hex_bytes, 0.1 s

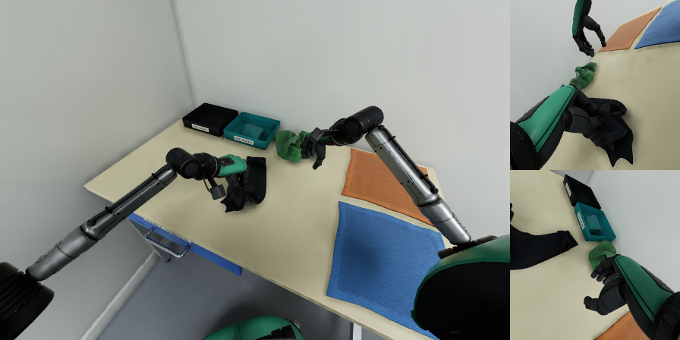R 192 401 450, 0 100 -1, -34 1 94, 41, tips 15 19 124, 21 75 126, 4 75 125, -13 75 122, -27 77 109. L -33 447 381, 15 98 16, -75 22 -62, 0, tips 15 -39 125, 21 -54 127, 2 -52 126, -13 -47 122, -28 -49 109. Base. Head -15 40. Camera 1331, 2 71 71, 100 -2 0

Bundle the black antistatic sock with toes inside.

80080080080080080094380080080080080080080080080080080080080080080080378D7AA88A7F37FAFFF800800800800800800800800800800800800800800800800800800800800
